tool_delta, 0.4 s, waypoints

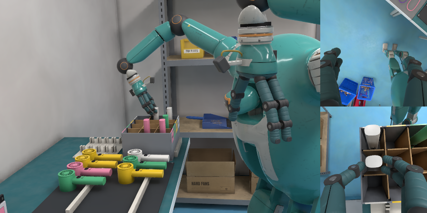R -47 354 1461, 50 86 -10, -17 -2 -98, 33, tips 0 -26 146, 12 26 147, -12 23 146. L 166 181 602, 0 100 0, -34 0 94, 126, tips 0 75 145, 12 -74 147, -12 -74 147. Base. Camera 497, -1 23 97, 100 5 0

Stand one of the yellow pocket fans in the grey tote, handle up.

R525499467500500500505t500498500i500502500m500505501 L500500500 B500500500
